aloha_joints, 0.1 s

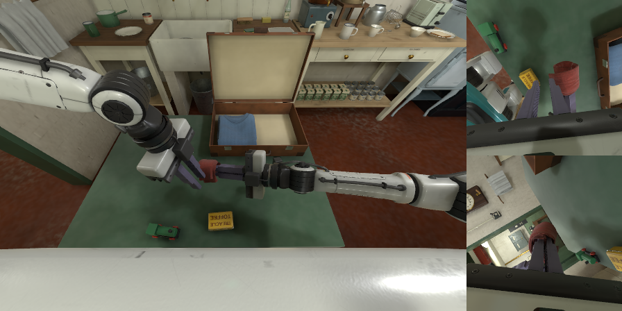R joints 54 45 -94 116 7 0 173, 381 71 142, 23 94 -24, -63 -4 -77, 4. L joints 118 40 -122 129 104 -55 155, 332 97 173, -2 -23 -97, 97 -23 3, 22. Torso joints 403. Base. Head 0 55. Camera 142 0 561, 57 0 -82, 0 -100 0
[2.066, 0.705, -2.121, 2.248, 1.815, -0.952, 2.702, 0.18, 0.935, 0.793, -1.633, 2.024, 0.124, 0.000, 3.025, 0.03, 0.403, 0.000, 0.000, 0.000, 0.000, 0.960]

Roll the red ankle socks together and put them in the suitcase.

[2.084, 0.728, -2.102, 2.239, 1.855, -0.985, 2.665, 0.23, 0.935, 0.793, -1.633, 2.024, 0.126, 0.000, 3.027, 0.00, 0.403, 0.000, 0.000, 0.000, 0.000, 0.959]
